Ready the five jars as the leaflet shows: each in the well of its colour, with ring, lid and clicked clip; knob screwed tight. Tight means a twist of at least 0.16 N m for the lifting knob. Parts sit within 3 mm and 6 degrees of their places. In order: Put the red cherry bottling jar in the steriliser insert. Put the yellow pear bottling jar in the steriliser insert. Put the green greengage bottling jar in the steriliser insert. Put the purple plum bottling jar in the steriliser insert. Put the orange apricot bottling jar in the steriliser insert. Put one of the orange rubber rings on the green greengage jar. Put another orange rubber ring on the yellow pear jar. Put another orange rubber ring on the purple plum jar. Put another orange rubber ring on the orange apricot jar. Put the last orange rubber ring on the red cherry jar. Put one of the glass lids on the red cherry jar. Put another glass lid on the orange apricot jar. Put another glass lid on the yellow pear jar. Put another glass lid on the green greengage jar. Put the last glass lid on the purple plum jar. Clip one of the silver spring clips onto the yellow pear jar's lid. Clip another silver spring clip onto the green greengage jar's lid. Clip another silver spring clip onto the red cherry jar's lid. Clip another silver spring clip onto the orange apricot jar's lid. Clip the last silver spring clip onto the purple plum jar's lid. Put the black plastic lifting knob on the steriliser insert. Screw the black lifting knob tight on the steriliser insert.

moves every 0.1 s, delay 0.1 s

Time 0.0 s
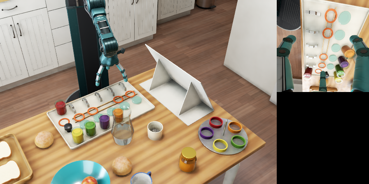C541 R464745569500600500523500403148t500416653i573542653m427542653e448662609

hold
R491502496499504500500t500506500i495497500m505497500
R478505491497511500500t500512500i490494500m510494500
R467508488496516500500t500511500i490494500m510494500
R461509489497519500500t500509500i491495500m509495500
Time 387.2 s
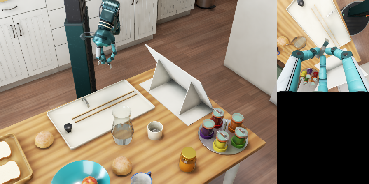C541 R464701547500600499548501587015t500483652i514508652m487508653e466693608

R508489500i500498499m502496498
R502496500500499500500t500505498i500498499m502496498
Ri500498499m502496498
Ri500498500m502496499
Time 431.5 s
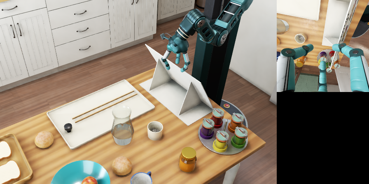C541 R545709544500600500596500526058t500463653i532519652m468518653e596694586

B498500503
B494500508
B490500513
B485500518
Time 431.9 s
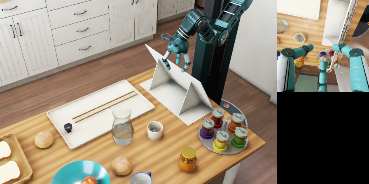C541 R546709544500600501596500527058t500463653i532519652m468518653e597693586

B481500524
R500500501 B477499530
B473499535
R501500500 B468499538
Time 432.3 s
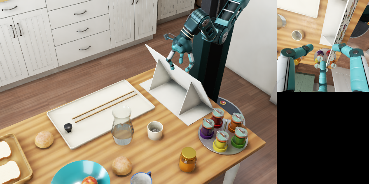C541 R551709544500600500594500534058t500463653i532519652m468518653e599693591

B465499543
B461498550
B458498555
B454498558
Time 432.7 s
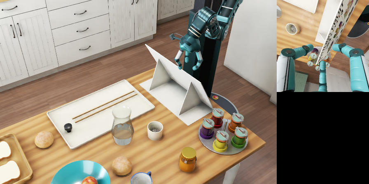C541 R560709547500600501589500546058t500463653i532519652m468518653e601694599

R500500500 B451497562
B448497567
B446496570
B444496573
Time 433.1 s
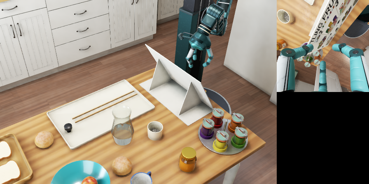C541 R572709553500600501579500562058t500463653i532519652m468519653e603694612

R500500500 B441496575
B439496577
B437495581
B435495584
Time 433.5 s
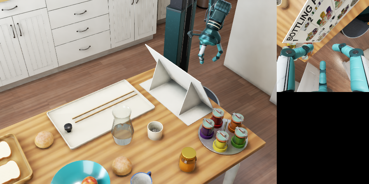C541 R585709563500600501563500578058t500463653i532519652m468519653e602694627

R500500500 B434494584
B434494585
B433494586
B432494585
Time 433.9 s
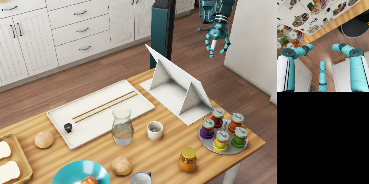C541 R595709575500600500544500590058t500463653i532519652m468519653e597694643

B432494586
B432494586
B432494586
B433494585
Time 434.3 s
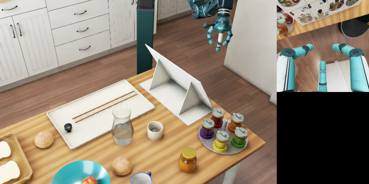C541 R604709594500600500516500599058t500463653i532519652m468519653e587694658

B435494583
B436494581
B437495579
B439495576
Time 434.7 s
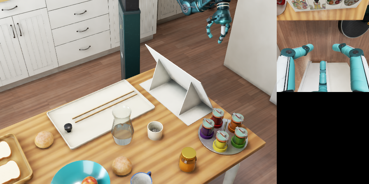C541 R606709610500600500494500600058t500463653i532519652m468519653e574694670

B441495574
B443495571
B445496567
B448496562
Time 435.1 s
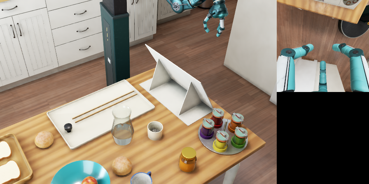C541 R606709627500600500470500596058t500463653i532519652m468519653e560694677

B452497559
R501500499 B455497554
B458497550
B461498546
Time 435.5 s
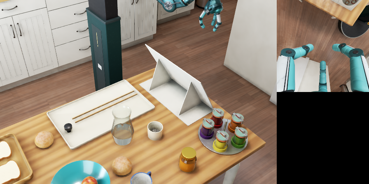C541 R601709641500600500450500587058t500463653i532519652m468519653e548694681

B465498540
R500500499 B469499535
B473499530
B477499525
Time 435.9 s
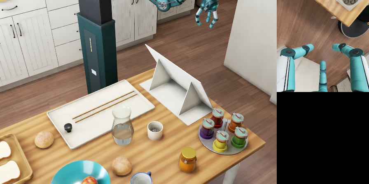C541 R597709650500600500439500579058t500463653i532519652m468519653e539693682

B481499520
B485500515
R500501500 B489500511
B494500508
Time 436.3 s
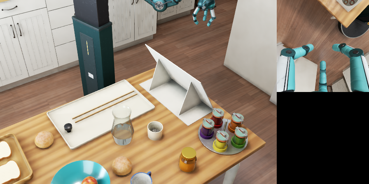C541 R594709654500600500433500574058t500463653i532519652m468519653e533693681

B497500504
B494500499
B485500494
B474500487
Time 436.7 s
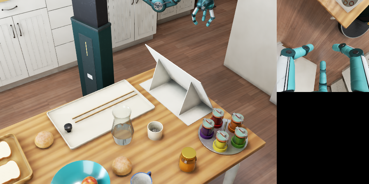C541 R593710653499600500432500574058t500463653i532519652m468519653e531694680

B464501478
R496498495 B455501470
B447502467
B441502465
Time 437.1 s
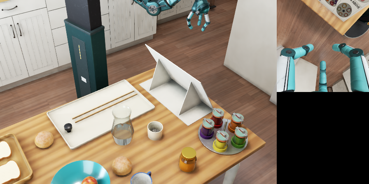C541 R582710637499600500436500576058t500463653i532519652m468519653e522694666

B436503462
R499499499 B433503461
B431504461
B430504463
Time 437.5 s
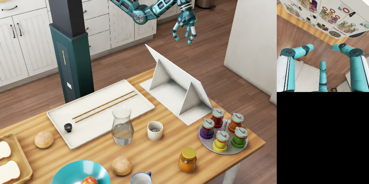C541 R562710608499600500442500582058t500463653i532519652m468519653e502693638

B431504465
B436503468
R500500502 B441503471
B447503475
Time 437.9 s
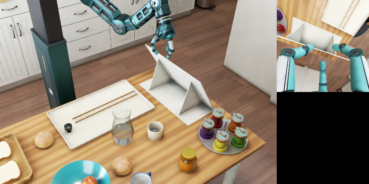C541 R530709570500600501453499588058t500463653i532519652m468519653e477693611

B454502479
B463502485
R502500503 B473501489
B484501494
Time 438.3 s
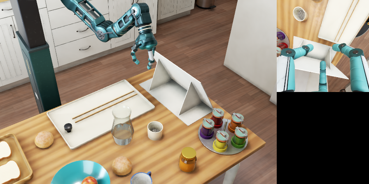C541 R508709549500600501459499591058t500463653i532519652m468519653e459694595

hold
hold
hold
hold
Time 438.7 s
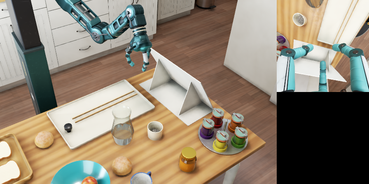C541 R504709547500600500460500592058t500463653i532519652m468519653e455694592

hold
hold
hold
hold
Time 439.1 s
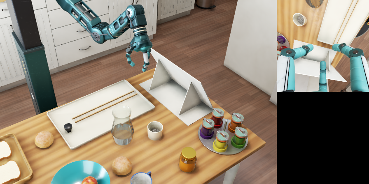C541 R504709547500600500460500592058t500463653i532519652m468519653e455694592

R499501500 B500500500
R490506497500502500500
R480513493500504500500
R470520488500507500500
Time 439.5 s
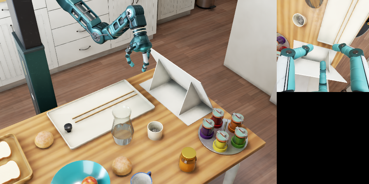C541 R504710547500600500460500592058t500463653i532519652m468519653e454695592

R462525485500509500500
R458528484500509500500
R457528484500509500500
R457528484500509501500
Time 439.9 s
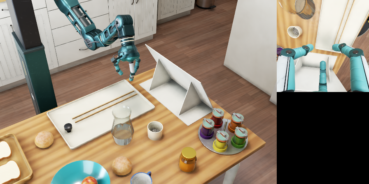C541 R488720540500600500472500596058t500463653i532519652m468519653e444704591

R457529484500510501500
R458529484500510500500
R458528484500509500500
R457528484500509500500
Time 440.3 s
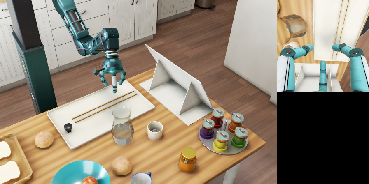C541 R470733533500600501486499599058t500463653i532519652m468519653e432713591

R457528485500509501500
R458528485499509501500
R458529484499510500500
R457529484500510500500
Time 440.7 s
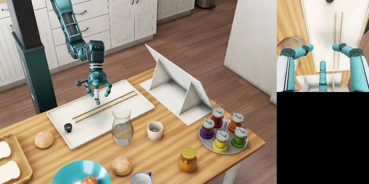C541 R452745526500600500499500600058t500463653i532519652m468519653e421719592

R457528484500509500500
R458528484499509500500
R458528484499509501500
R459527485500509501500
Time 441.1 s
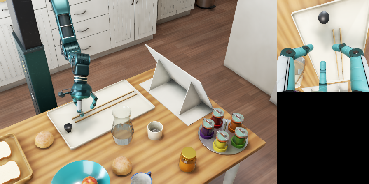C541 R434757518500600501513499599058t500463653i532519652m468519653e412722593

R461526486500509500500
R469521488499507500500
R478514491499505501500
R489507496
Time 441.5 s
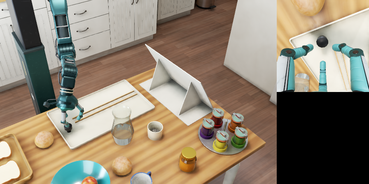C541 R418768512500600501525499597058t500463653i532519652m468519653e406722592

R496502499499501500500
hold
hold
R500509500
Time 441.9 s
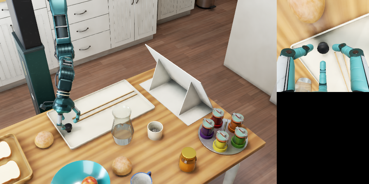C541 R415770511500600500528500596058t500463653i532519652m468519653e405722591

R501518501
R501521501
R500518500
R500511500
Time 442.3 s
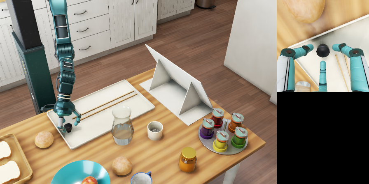C541 R415776511500600500528500596058t500463653i532519652m468519653e405722592

hold
hold
hold
Rt500506500i495497500m505497500
R500501500t500512500i490494500m510494500
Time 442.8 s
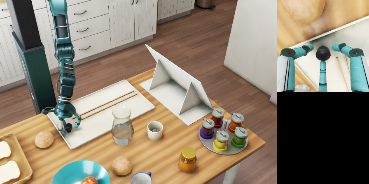C541 R415778511500600500528500596058t500463653i532519652m468519653e405722592

Rt500512500i490494500m511494500
Rt500505500i496497500m504498500
Rt500508497i490494496m511494496
R500498501t500519491i477487487m523487487
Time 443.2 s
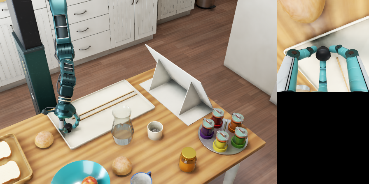C541 R415779511500600500528500596037t500474653i524514653m477513653e405722592

R502489503t500528485i466480477m534480477
R505479507500498500500t500528485i466480477m534480476
R512471516500493500500
R519468526500489500500
